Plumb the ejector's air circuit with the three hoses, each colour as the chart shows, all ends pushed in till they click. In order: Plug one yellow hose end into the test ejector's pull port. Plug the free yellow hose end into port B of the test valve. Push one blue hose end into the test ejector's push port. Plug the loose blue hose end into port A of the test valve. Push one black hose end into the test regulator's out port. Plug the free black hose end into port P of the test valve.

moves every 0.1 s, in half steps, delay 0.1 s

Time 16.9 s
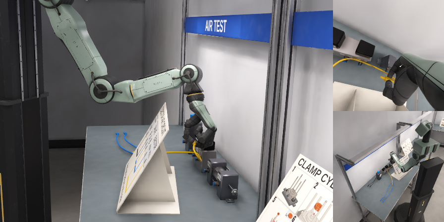C511 R528602607457590490587539469000t522542627i525567630m508554576r486552568e444556640

R507512440502536498500
R504512444502534498500
R502512448504534498500
R502512450504536496500
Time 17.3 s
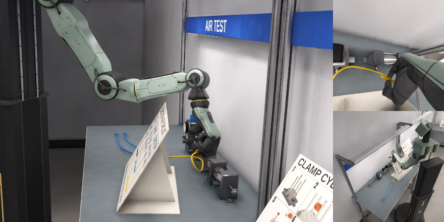C511 R529605594456589505575540447000t523542627i525567630m508554576r486552568e449552633

R499514454502536496500
R497514458502536496500
R493514459502536496500
R495512462502536496500
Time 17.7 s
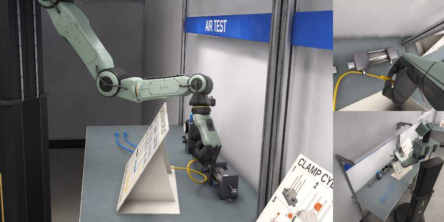C511 R529608584461590520558541430000t523542627i525567630m508554576r486552568e452548627

R495512465502536496500
R494514467502534496500
R496516470500534496500
R498514474500534496500
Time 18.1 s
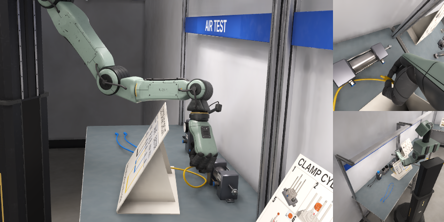C511 R528611577471590532538542418000t523542627i525567630m508554576r486552568e453545622

R499508484500520498500
hold
hold
hold
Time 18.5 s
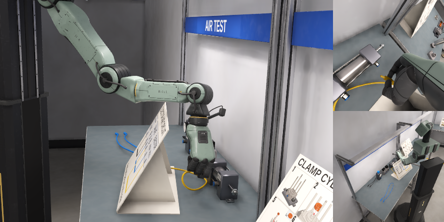C511 R528614573478590537525542413000t523542627i525567630m508554576r486552568e454544619

hold
R501508490500516498500
R502514478502532496500
R504516474502536494500
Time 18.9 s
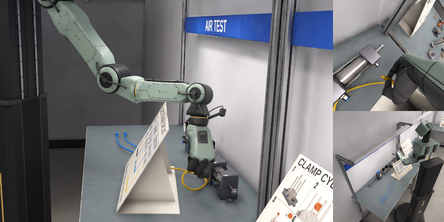C511 R529614573480590538521542412000t523542627i525567630m508554576r486552568e455543619

R506518478500536494500
R505524484500534496500
R503530490500530496500
R498536502498518498500
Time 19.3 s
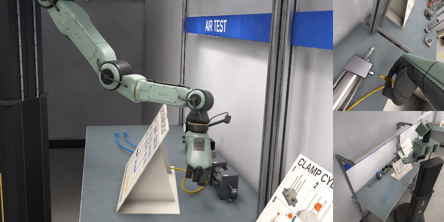C511 R530619568494590543498543410000t524542627i525567630m508554576r486552568e457539615

R493536510498508498500
R495522508
hold
R500500500
